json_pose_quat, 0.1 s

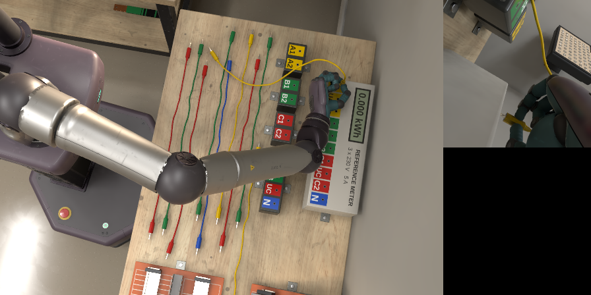R 692 316 131, 66 72 -19, -74 67 -4, 0, tips 18 37 106, 19 57 108, 6 45 62, -10 42 56, -22 42 51. Base. Camera 540 -175 1435, -7 19 -98, 96 28 -2
{"arm": {"position": [0.692, 0.316, 0.131], "rotation": [0.586, -0.325, 0.701, 0.245], "gripper": 0.000, "thumb": [0.018, 0.037, 0.106], "index": [0.019, 0.057, 0.108], "middle": [0.006, 0.045, 0.062], "ring": [-0.010, 0.042, 0.056], "little": [-0.022, 0.042, 0.051]}, "base": [0.000, 0.000, 0.000]}

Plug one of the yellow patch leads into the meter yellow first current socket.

{"arm": {"position": [0.692, 0.316, 0.129], "thumb": [0.022, 0.063, 0.086], "index": [0.025, 0.030, 0.087], "ring": [-0.011, 0.042, 0.056]}}
